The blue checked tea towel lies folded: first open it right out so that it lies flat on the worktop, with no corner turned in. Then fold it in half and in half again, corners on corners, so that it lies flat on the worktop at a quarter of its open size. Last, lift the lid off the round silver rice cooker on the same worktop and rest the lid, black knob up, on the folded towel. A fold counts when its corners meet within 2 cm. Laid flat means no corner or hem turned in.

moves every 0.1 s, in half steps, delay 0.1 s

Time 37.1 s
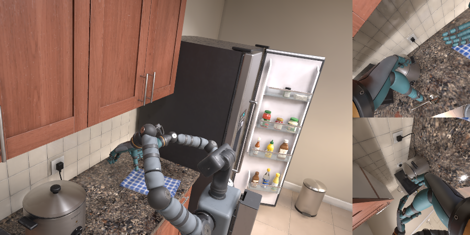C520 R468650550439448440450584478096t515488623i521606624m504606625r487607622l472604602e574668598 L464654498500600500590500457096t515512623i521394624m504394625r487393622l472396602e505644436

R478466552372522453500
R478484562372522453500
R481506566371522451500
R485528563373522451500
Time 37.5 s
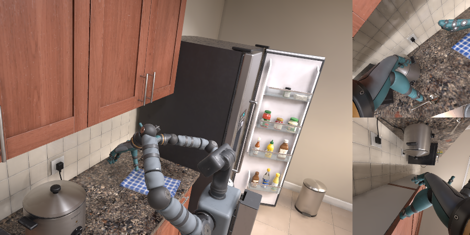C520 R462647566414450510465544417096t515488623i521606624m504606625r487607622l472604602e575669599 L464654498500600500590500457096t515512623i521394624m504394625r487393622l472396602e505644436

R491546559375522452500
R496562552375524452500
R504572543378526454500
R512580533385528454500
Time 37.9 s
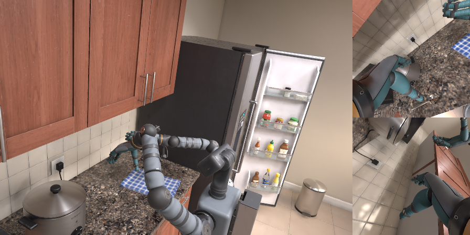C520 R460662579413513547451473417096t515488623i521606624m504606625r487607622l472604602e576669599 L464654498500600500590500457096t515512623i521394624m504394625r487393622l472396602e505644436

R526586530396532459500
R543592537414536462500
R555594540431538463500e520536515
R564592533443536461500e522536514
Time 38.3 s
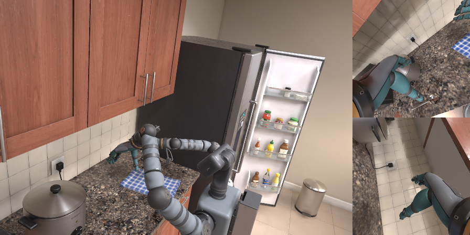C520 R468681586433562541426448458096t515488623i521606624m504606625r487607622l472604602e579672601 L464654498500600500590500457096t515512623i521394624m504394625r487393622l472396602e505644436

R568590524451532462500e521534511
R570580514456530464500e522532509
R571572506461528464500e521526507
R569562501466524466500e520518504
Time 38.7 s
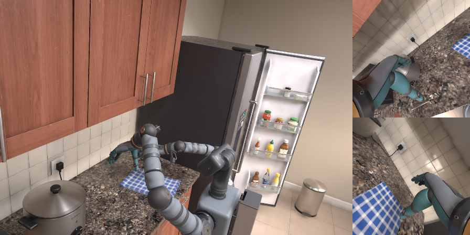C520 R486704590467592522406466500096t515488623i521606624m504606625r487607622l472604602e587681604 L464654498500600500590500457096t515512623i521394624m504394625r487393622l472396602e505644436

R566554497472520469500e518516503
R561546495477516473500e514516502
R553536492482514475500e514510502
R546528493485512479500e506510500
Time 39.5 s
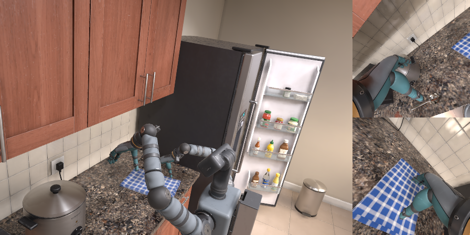C520 R507718588498600501403498523096t515488623i521606624m504606625r487607622l472604602e593686604 L464654498500600500590500457096t515512623i521394624m504394625r487393622l472396602e505644436

hold
hold
R501498498500500500500
hold
hold
R502498496
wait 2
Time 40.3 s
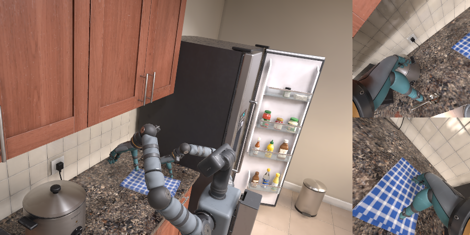C520 R507718588499600500403499523096t515488623i521606624m504606625r487607622l472604602e593686604 L464654498500600500590500457096t515512623i521394624m504394625r487393622l472396602e505644436

R501500498 L502504496500498500500r500501500
R493504501 L503524493500486500500t500494501i500506501m500506500r500506500l500504502
R485510505 L503548488500474500500t500489501i500511501m500512500r500512500l500509504
R482514508 L504560486500468500500t500488501i500512501m500512500r500512500
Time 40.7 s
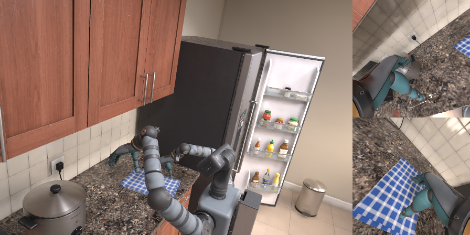C520 R506719588499600500403499523096t515488623i521606624m504606625r487607622l472604602e593686604 L464658497500600500593500464096t515509624i521399625m504397625r488397622l472398604e505645435

R482514508 L504560484500468500500t500487500i500512500m500512500r500512500
R482512508 L504560484500468500500t500488500i500511500m500512500r500512500l501506503
R482512506 L504560486500468500500t500488500i500511500m500512500r500512500l501510503e498506490
R482512508 L504560486500468500500t500488500i500511500m500512500r500512500l501515502
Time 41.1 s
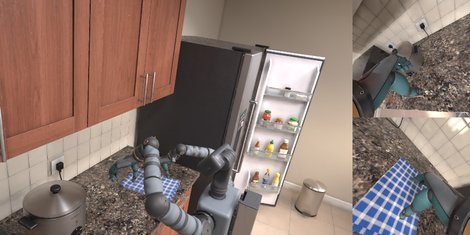C520 R501722591499600500403499523096t515488623i521606624m504606625r487607622l472604602e589686604 L464673494500600500600500491060t515491624i521416626m504415625r488415622l473409608e504648430

R482512508 L505558487500466500500t500489500i500511500m500512500r500512500l500514501
R482512508 L504560486500466500500t500490500i500511500m500511500r500510500l500512500
R484512508 L504558486500468500500t500493500i500506500m500505500r500505500l500505500
R482510508 L504558486500468500500t500498500i500504500m500503500r500503500l500504500
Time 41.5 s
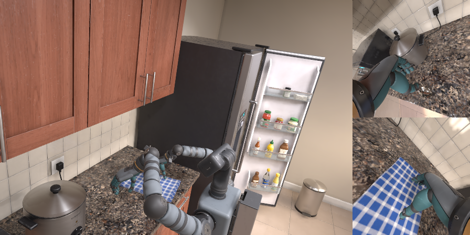C520 R496725593499600500403499523096t515488623i521606624m504606625r487607622l472604602e585687604 L465686492500600500599500516035t515478624i521429626m504429625r488428622l473425609e502650430

R482510508 L504560486500468500500t500501500l500502500e491504511
R482512508 L504560486500468500500t500496499i500504499m500503499e492502514
R484512506 L505554487500470500500t500498500i500500499m500501500
R492506503 L504532491500482500500t500496500i500502500m500501500
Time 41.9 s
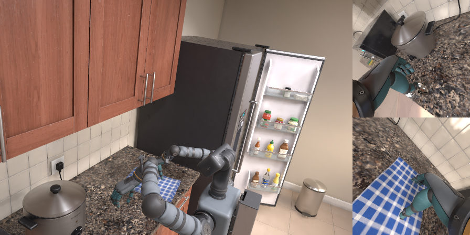C520 R492728595499600500403499523096t515488623i521606624m504606625r487607622l472604602e583687604 L465698489500600500593500536030t515477624i521432625m504430625r488429622l473427609e501650431

R498502499 L502510496t500501500i500498500m500499500
Lt500501500
L503498499500500500500
R501502498
R501522498
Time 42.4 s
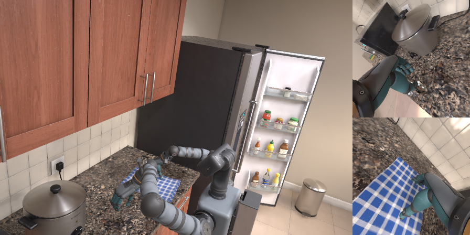C520 R492728595499600500403499523096t515488623i521606624m504606625r487607622l472604602e581688604 L465701489500600500591500541031t515476624i521430625m504430625r488429622l473427609e500651432

R503542499
R503542499
R501528498
R502518496
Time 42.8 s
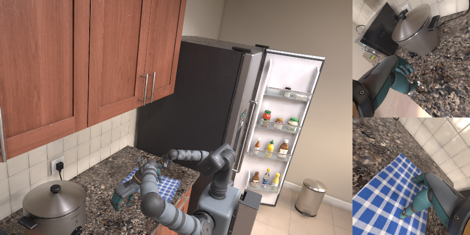C520 R491736595499600500403499523096t515488623i521606624m504606625r487607622l472604602e582691604 L465701489500600500591500541031t515476624i521430625m504430625r488429622l473427609e500651432

R502514496 L502500496
R503514499
R503512499
R503508499
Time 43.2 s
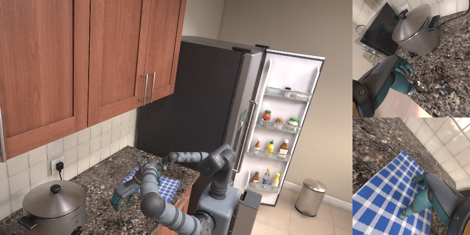C520 R491739595498600500403498523096t515488623i521606624m504606625r487607622l472604602e582692604 L465701489500600500591500541031t515476624i521430625m504430625r488429622l473427609e500651432

hold
hold
R483508478499508497500
R464508457501516498500
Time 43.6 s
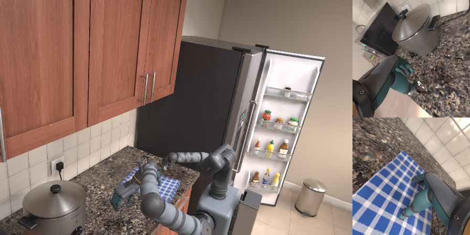C520 R491740595498600501403498524096t514487623i521606624m504606625r487607622l472604602e582692604 L465701489500600500591500541031t515476624i521430625m504430625r488429622l473427609e500651432

R451508445500518500500e428494485
R450508442498518499500e428490481
R450508442498520499500t503502501e422494474
R452508443499520497500t504502501e424502470
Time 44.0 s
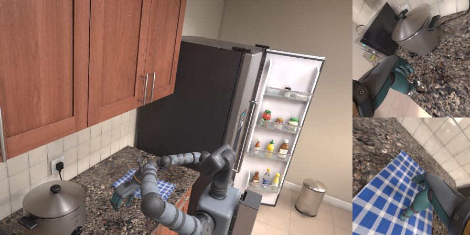C520 R479740583498600501408498539096t513486622i521606624m503606625r487607622l472604602e565690600 L465701489500600500591500541031t515476624i521430625m504430625r488429622l473427609e500652432

R452508443499518497500t504503501m502501501e422500463
R451508441500518500500t504503501m502501501
R453508441500520500500t504502501m502501501
R452508443498520499500
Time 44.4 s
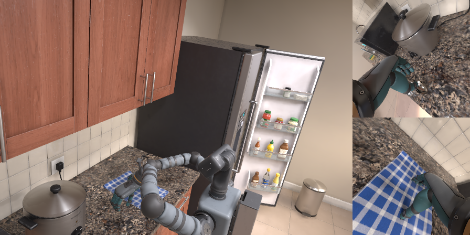C520 R469740573499600502414498550096t514488623i521606624m504607625r487607622l472604602e553689595 L465701489500600500591500541031t515476624i521430625m504430625r488429622l473427609e500651432

R452508443498518499500m502500500
R452508443498518499500t504502501
R452508443498518499500
R455508447500518500500
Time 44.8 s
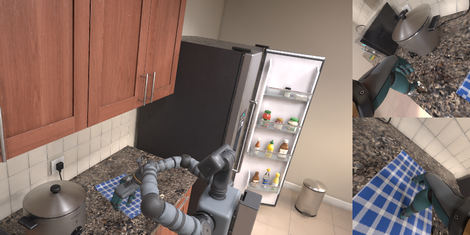C520 R458740562499600501422499562096t515488623i521606624m504607625r487607622l472604602e538689583 L465701489500600500591500541031t515476624i521430625m504430625r488429622l473427609e500651432

R474508463500512500500
R494508484
Rt504501500m500499500
hold
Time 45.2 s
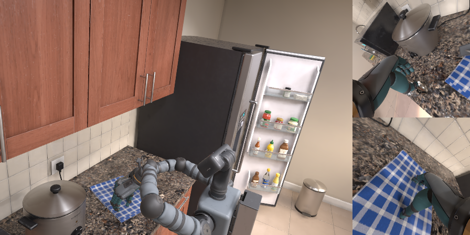C520 R453740556499600502426498567096t515488623i521606624m505607625r487607622l472604602e531690573 L465701488500600500591500541031t515476624i521430625m504430625r488429622l473427609e500651432

R503504497t502503501i500498501m500496500r500497500l500498501 L503500503
R506484502t500509501i500492501m499491500r500492500l500494503e505488504 L507502509500496500500
R511462509t499514501i500489501m499487500r500488500l500492504e509478510 L510504517500492500500
R524450525499508502500t499514500i500487500m500487500r500488500e516474520 L513506521500492500500
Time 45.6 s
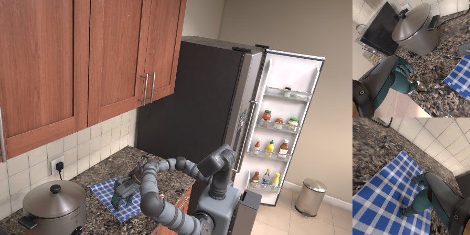C520 R453737556499600501426499567092t516494624i521600626m504601625r488601622l472600604e531689573 L466701490500600500590500543031t515476624i521430625m504430625r488429622l473427609e500651434

R540452540497516501500t499513500i500489500m500487500r500488500l500495502e523478529 L516506524500492500500
R551460554498520499500t500514500i500488500m500487500r500488500l501493503e530480536 L517508531500492500500
R556464562501522498500t500515500i500488500m500488500r500488500l501489503 L517512542500490500500
R558466568501522498500t500513500i500488500m500488500r500488500l500485502 L519520558500488500500
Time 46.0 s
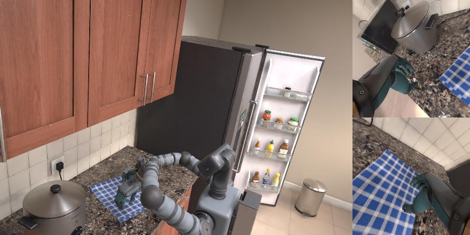C520 R462728566499600501435499576058t515511624i521584626m504584625r488585622l472592608e537683580 L469703496500600500587500549031t515476624i521430625m504430625r488429622l473427609e499649440

R560468568498522499500t500510500i500488500m500488500r500488500l500487500 L522524572499486502500
R560466568498522499500t500504500i500497500m500499500r500494500l500492499 L524528584499484502500
R561466567500522500500t502520495i500489498m500495499r500495500l500493500 L524530588501484503500
R560468564500522500500t500501500i500497500m500497500l500497500e546484530 L524532588502484501500e510518606
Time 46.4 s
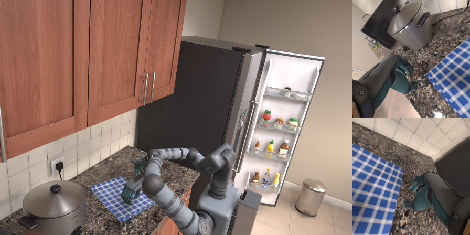C520 R476720583499600500450500587032t515526624i521572625m504575625r488573622l473575609e550680591 L473710515499600499580501560031t515476624i521430625m504430625r488429622l473427609e498649465

R563472561501522498500t500505499i500494499m500496500l500497500 L525530586500486500500
R567478558501524498500t501514496i500490498m500493499 L524532582499486502500
R570484555500528500500t500495501i500502500m500499500 L524534577502486501500e508556590
R574488552500530500500t499491502i500505501 L521538565502490501500e499568571
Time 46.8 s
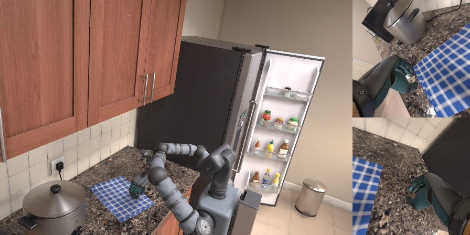C520 R491715597499600500468500595013t516537621i521562624m504567624r488571622l473573609e562679598 L479717534499600499573502568031t515476624i521430625m504430625r488429622l473427609e501657486

R576490551501530498500 L519542549e497568555
R576492551501530498500m500501501e554490516 L517544537502498501500e497564544
R570492546501528498500e552488511 L514542528e497558533
R543494527500518500500 L509528515e500538522
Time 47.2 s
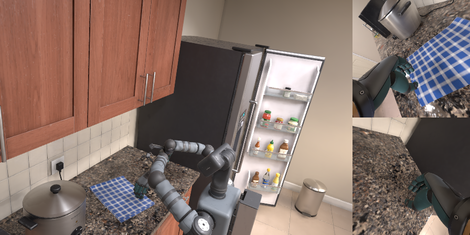C520 R506713607499600500487500599031t515524624i521570625m504570625r488571622l473573609e571678601 L482725544499600499571502570031t515476624i521430625m504430625r488429622l473427609e501668495

R515498506
R501500498501500498500
hold
hold
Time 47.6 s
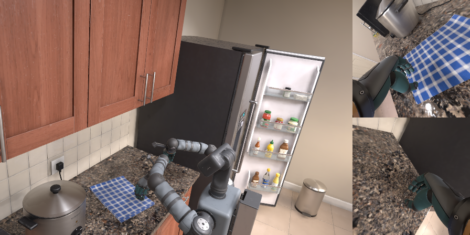C520 R509713609500600500492500600031t515524624i521570625m504570626r488571622l473573609e575677602 L483728545499600499571502570031t515476624i521430625m504430625r488429622l473427609e500672497

hold
hold
R502498496 L504498495
hold
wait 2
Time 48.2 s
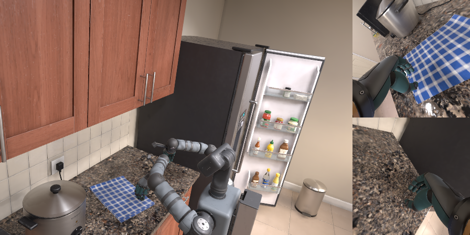C520 R509713609500600500492500600031t515524624i521570625m504570626r488571622l473573609e575677602 L483728545499600499571502570031t515476624i521430625m504430625r488429622l473427609e500672497

L503526499500498500500e496530509
L505552504500496500500e494556515
L503548503500496500500e496550514
L503530499e497534507
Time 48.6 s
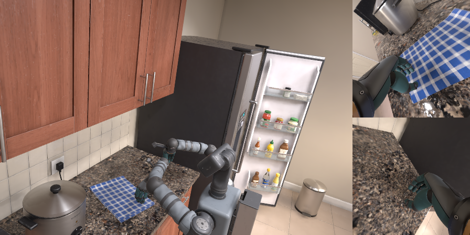C520 R509713609500600500492500600031t515524624i521570625m504570626r488571622l473573609e575678602 L483735546499600499570502572031t515476624i521430625m504430625r488429622l473427609e499678498

L503520497
L502518496
L502510496
hold
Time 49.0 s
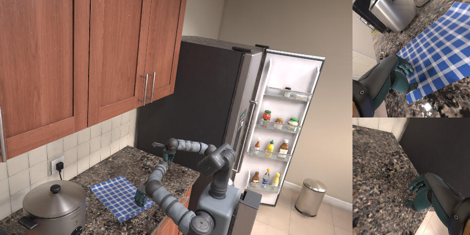C520 R509713609500600500492500600031t515524624i521570625m504570626r488571622l473573609e575677602 L483739546499600499569502572031t515476624i521430625m504430625r488429622l473427609e499683499

Lt500497499r500505500l500505500
Lt500493499i500502500m500501500
Lt501486497i500506499m500503499
Lt502476492i500512497m500506498
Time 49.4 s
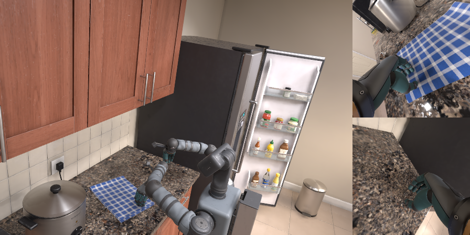C520 R509713610500600500492500600031t515524624i521570625m504570626r488571622l473573609e575677602 L483739546499600499570502572027t515473623i521431625m504430625r488434622l473431609e499683498

Lt504467485i499518494m500511497r500501500l500502500
L502500496t503474487i499516495m500510497r500502500l500503500
Lt502485493m500508498r500504500l500504500
Lt498519509i501496503m500497503r500505500l500504500
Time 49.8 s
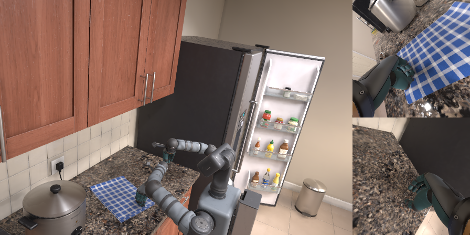C520 R509713609500600500492500600031t515524624i521570625m504570626r488571622l473573609e575677602 L483739546499600499570502572000t517447615i520441623m504442621r488436622l473435609e499683498

Lt498516509i501497503m500498504r500505500l500505500
Lt499512507i501499502m500499503r500505500l500505500
Lt500502503i500502501m500503501r500505500l500505500
Lt500498501i500504500m500504500r500505500l500505500
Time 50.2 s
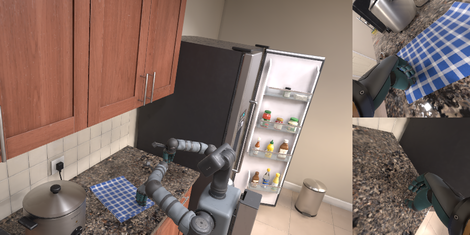C520 R509713609500600500492500600031t515524624i521570625m504570626r488571622l473573609e575677602 L483739546499600499570502572006t515462624i521440625m504441625r488442622l472441609e499683498

Lt500496500i500505500m500505500r500505500l500505500
Lt500495500i500505500m500505500r500505500l500506500
Lt500494500i500505500m500505500r500505500l500506500
Lt500494500i500506500m500505500r500506500l500505500
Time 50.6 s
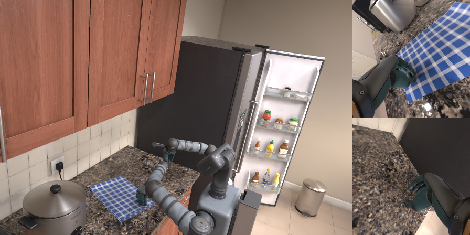C520 R509713609500600500492500600031t515524624i521570625m504570626r488571622l473573609e575677602 L483739546499600499569502572000t515459625i521445626m504446625r488449622l472448610e499683498

Lt500494499i500506499m500505500
Li500507498m500506499
Lt501485496i499507498m500504498
Lt504470488i498514494m501507496
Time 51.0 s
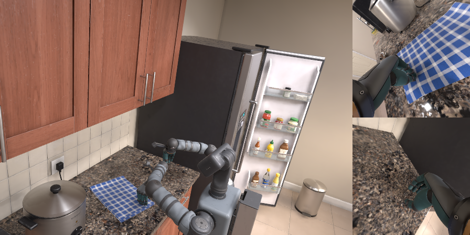C520 R509713609500600500492500600031t515524624i521570625m504570626r488571622l473573609e575677602 L483739546498600499569502572000t514458626i522449626m504449626r488453622l472451609e499683498

Lt507457477i497521489m501510493
Lt507458476i498524488m501510494
Li498524488
Lt507463477
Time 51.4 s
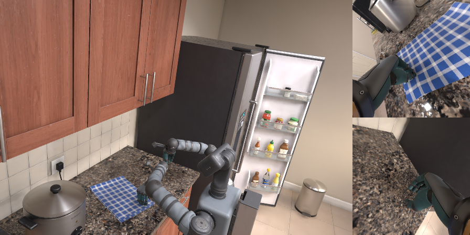C520 R509713609500600500492500600031t515524624i521570625m504570626r488571622l473573609e575677602 L483739546499600499570502572000t513449623i522449626m504449625r488453622l472451609e499683498

hold
hold
Lt507464478
L502500496
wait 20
L500486496t506469482i497520490m500509495r500498500l500498500
L499476497t503493495i499502498m500496499r500492500l498491501
L499482497t502519501i499486500m500486500r499480502l499480501
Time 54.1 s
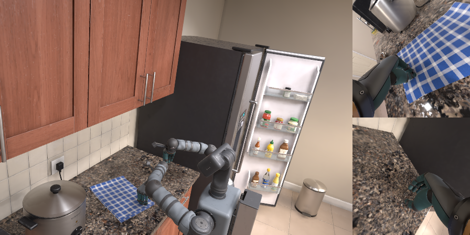C520 R509713609500600500492500600031t515524624i521570625m504570626r488571622l473573609e575677602 L483738546499600499570502572000t513449623i522449626m504448625r488453622l472450609e499682498

Lt502526502i500482500m500482500r500480500l500478500
L502498496t502523502i500486500l502485499
Lt500517500i500490499m500491500r501491499l501493499
L502498496l501497499
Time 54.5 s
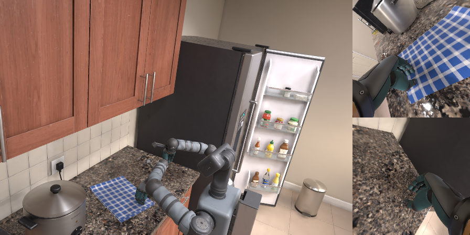C520 R509713609500600500492500600031t515524624i521570625m504570626r488571622l473573609e575677602 L483736546499600499570502572023t515470625i522432626m504431625r487432622l471428610e499681498

Lt500505500i499497500
hold
hold
hold
L502498496
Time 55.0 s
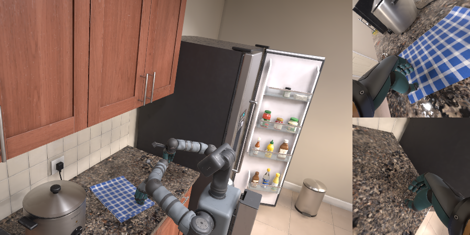C520 R509713609500600500492500600031t515524624i521570625m504570626r488571622l473573609e575677602 L483736546499600499570502572036t515479624i521427626m504428625r488427622l472425609e499681498

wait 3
L502508496
L502516496
L502520496
L502518496
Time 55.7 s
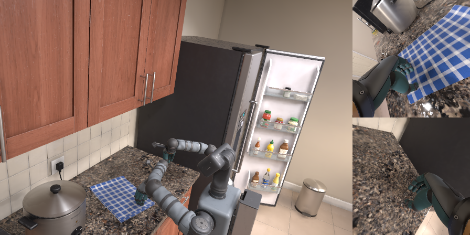C520 R509713609500600500492500600031t515524624i521570625m504570626r488571622l473573609e575677602 L483737546499600499570502572036t515479624i521427626m504428625r488427622l472425609e499682498

L502510496
hold
hold
Lt500499500i500502500m500501500r500502500l500502500
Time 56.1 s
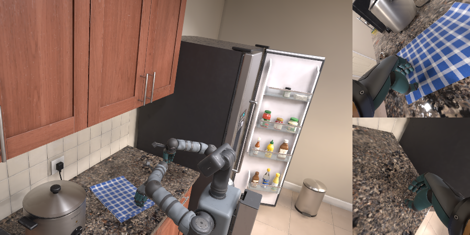C520 R509713609500600500492500600031t515524624i521570625m504570626r488571622l473573609e575677602 L483739546499600499570502572036t515479624i521427626m504428625r488427622l472425609e498683498

Lt500495500i500506500m500505500r500506500l500505500
Ll500505500
Li500506500m500505500r500506500l500505500
Lt500495500i500507500m500505500r500506500l500505500
Lt500495500i500507500m500505500r500506500l500505500
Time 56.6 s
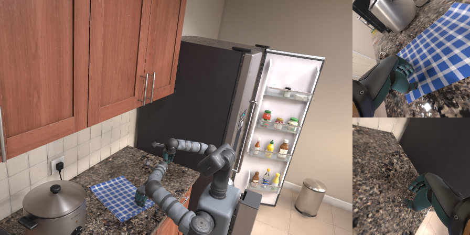C520 R509713609500600500492500600031t515524624i521570625m504570626r488571622l473573609e575677602 L483739546499600499570502572029t515476624i521432626m504432625r488433622l472430609e498683498

Lt500495500i500508499m500505500r500506499l500505500
Lt500494500i500508499m500505500r500506499l500505500
Lt500493499i500508499m500505500r500506500l500505500
L502506496t500495500i500506500m500505500l500505500
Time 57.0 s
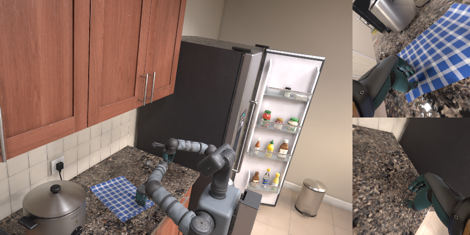C520 R509713609500600500492500600031t515524624i521570625m504570626r488571622l473573609e575677602 L483739546499600499569502572020t515474625i521439626m504438625r488441621l472437609e498683498

Lt500498499i500506500m500505500r500505500l500505500
Li500507499m500505500r500505500l501505500
Li500508499m500506500r500505500l501505500
Li500504499m500506499r500505500l500505500
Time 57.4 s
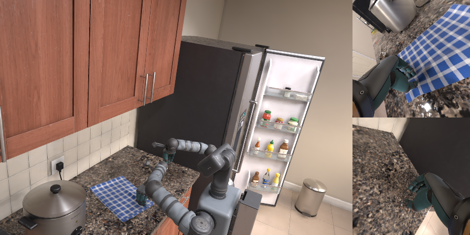C520 R509713609500600500492500600031t515524624i521570625m504570626r488571622l473573609e575677602 L483739546498600499569502572014t514474625i521445626m504444626r488447622l472443609e498683498

Li500501500m500506500r500505500l500505500
Li500500499m500506500l500505500
Lt501495499i500503499m500501499
Lt502478494i499511495m501504497
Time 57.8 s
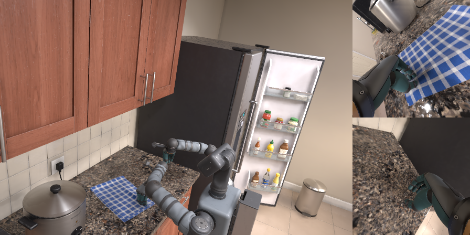C520 R509713609500600500492500600031t515524624i521570625m504570626r488571622l473573609e575677602 L483739545498600499569502572007t514473624i521451625m504451626r488453622l472450609e498683498

Lt504464486i498518491m501508495
Lt506458480i497522488m501510494
Lt505461481m501509495
Lm501510495r500501499
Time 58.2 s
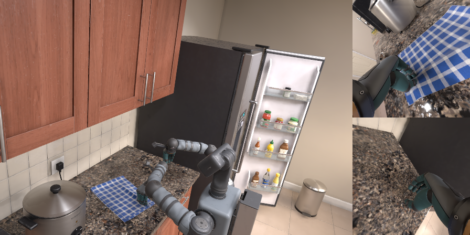C520 R509713610500600500492500600031t515524624i521570625m504570626r488571622l473573609e575677602 L483739546498600499569502572001t515468624i521451625m504452624r488452622l472451609e499683498

Lt505461481
hold
hold
Lm497511494
hold
